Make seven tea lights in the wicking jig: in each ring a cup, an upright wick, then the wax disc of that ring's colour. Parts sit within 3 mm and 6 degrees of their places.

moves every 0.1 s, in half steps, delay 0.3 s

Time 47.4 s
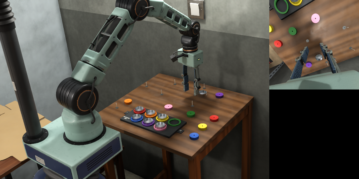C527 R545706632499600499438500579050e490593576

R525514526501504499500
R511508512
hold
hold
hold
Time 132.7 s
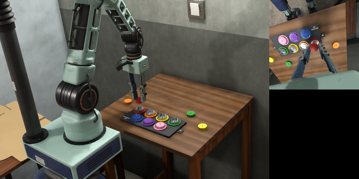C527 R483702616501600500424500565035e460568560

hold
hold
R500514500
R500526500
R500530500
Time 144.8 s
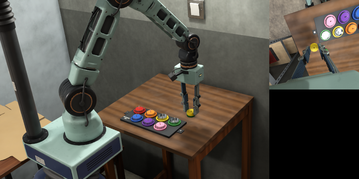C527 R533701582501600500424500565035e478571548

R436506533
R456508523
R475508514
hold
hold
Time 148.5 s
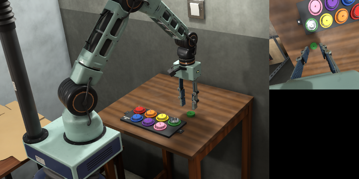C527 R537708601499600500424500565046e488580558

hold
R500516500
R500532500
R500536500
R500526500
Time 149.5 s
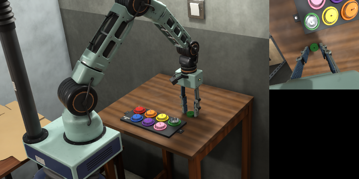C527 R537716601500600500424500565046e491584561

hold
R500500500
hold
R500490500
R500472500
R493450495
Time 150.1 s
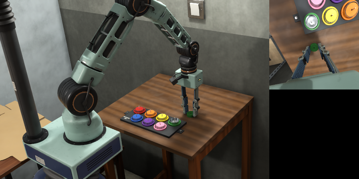C527 R537716601500600500424500565035e491584561

R482432486
R465436470
R445462453
R436486450
R438498451
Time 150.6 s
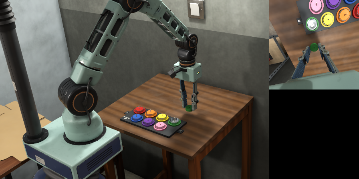C527 R536706600500600500424500565035e485578557

R454504461
R470508473
R484506488
R495504497
hold
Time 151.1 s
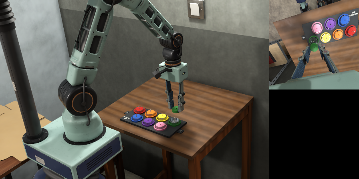C527 R520701587501600500424500565035e472568548

R500500500
hold
R500506500
R501520501
R501530499
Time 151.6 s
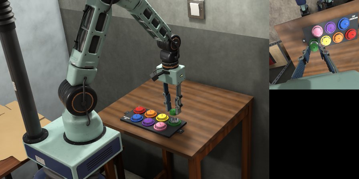C527 R519702586500600500424500565035e472568548

R501530499
R500524500
R500520500
R500518500
R500514500
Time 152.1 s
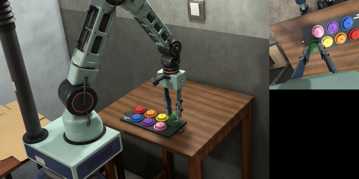C527 R519709586500600500424500565035e476571550

R500510500
hold
hold
hold
R500500500500502500511
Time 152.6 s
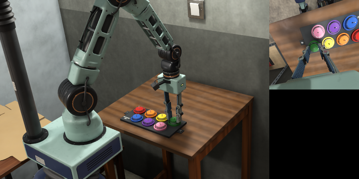C527 R519712586500600500424500565035e478572552

hold
hold
hold
hold
hold
hold
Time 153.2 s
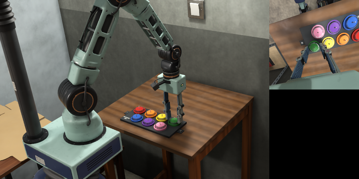C527 R519712586500600500424500565046e478572552

hold
R500480500500500500524
R500458500
R500432503
R498416507
R492412515
R484412525
R481424533
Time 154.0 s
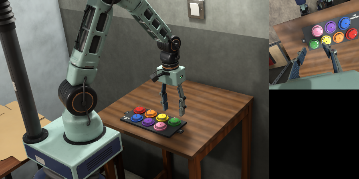C527 R519701586500600500424500565070e472569549

R479438537
R481458533
R486472526
R492488515
R498498504
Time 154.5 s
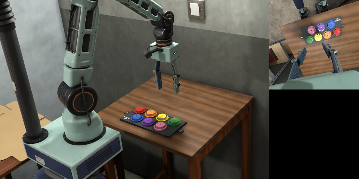C527 R514679594500600500424500565070e459563544

hold
hold
hold
hold
hold
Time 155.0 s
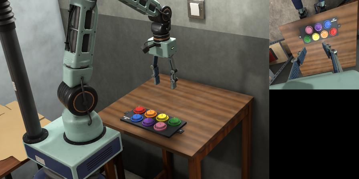C527 R513678596500600500424500565070e459563544

hold
hold
hold
hold
hold
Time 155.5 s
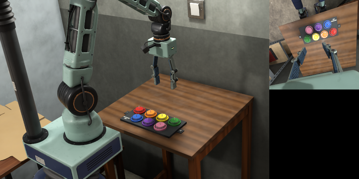C527 R513678596500600500424500565070e459563544

done
